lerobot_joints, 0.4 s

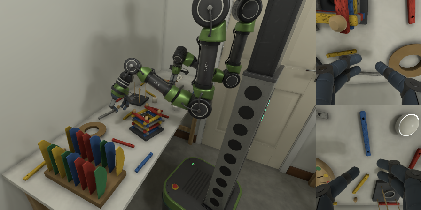R joints -34 -7 125 -40 -108 -95, 399 -84 899, 12 13 -98, -44 90 6, 30, tips 0 -24 145, 12 23 147, -12 23 147. L joints 21 -10 128 -25 -90 -119, 412 369 905, 22 -12 -97, 12 99 -9, 24, tips 0 21 145, 12 -20 146, -12 -20 146. Torso joints 635. Base. Camera -204 877 1381, 52 -70 -50, -78 -62 5
{"right_j1.pos": -33.5, "right_j2.pos": -7.5, "right_j3.pos": 124.7, "right_j4.pos": -40.0, "right_j5.pos": -108.5, "right_j6.pos": -95.0, "right_grip.pos": 24, "right_thumb_x.pos": 0.0, "right_thumb_y.pos": -24.1, "right_thumb_z.pos": 145.4, "right_index_x.pos": 11.5, "right_index_y.pos": 22.9, "right_index_z.pos": 146.6, "right_middle_x.pos": -11.5, "right_middle_y.pos": 22.9, "right_middle_z.pos": 146.6, "left_j1.pos": 21.0, "left_j2.pos": -10.0, "left_j3.pos": 128.0, "left_j4.pos": -24.7, "left_j5.pos": -89.8, "left_j6.pos": -118.8, "left_grip.pos": 19, "left_thumb_x.pos": 0.0, "left_thumb_y.pos": 20.8, "left_thumb_z.pos": 145.3, "left_index_x.pos": 11.5, "left_index_y.pos": -20.1, "left_index_z.pos": 146.5, "left_middle_x.pos": -11.5, "left_middle_y.pos": -20.1, "left_middle_z.pos": 146.5, "t1.pos": 634.6, "forward.pos": 0.0, "left.pos": 0.0, "turn_left.pos": 0.0}

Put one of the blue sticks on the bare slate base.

{"right_j1.pos": -37.2, "right_j2.pos": -11.0, "right_j3.pos": 117.4, "right_j4.pos": -42.1, "right_j5.pos": -108.1, "right_j6.pos": -94.1, "right_grip.pos": 24, "right_thumb_x.pos": 0.0, "right_thumb_y.pos": -24.4, "right_thumb_z.pos": 145.7, "right_index_x.pos": 11.5, "right_index_y.pos": 22.6, "right_index_z.pos": 146.7, "right_middle_x.pos": -11.5, "right_middle_y.pos": 22.6, "right_middle_z.pos": 146.7, "left_j1.pos": 37.4, "left_j2.pos": -11.6, "left_j3.pos": 121.3, "left_j4.pos": -28.9, "left_j5.pos": -82.8, "left_j6.pos": -131.8, "left_grip.pos": 19, "left_thumb_x.pos": 0.0, "left_thumb_y.pos": 21.6, "left_thumb_z.pos": 145.9, "left_index_x.pos": 11.5, "left_index_y.pos": -19.6, "left_index_z.pos": 146.8, "left_middle_x.pos": -11.5, "left_middle_y.pos": -19.6, "left_middle_z.pos": 146.8, "t1.pos": 634.6, "forward.pos": 0.1, "left.pos": 0.0, "turn_left.pos": 0.0}
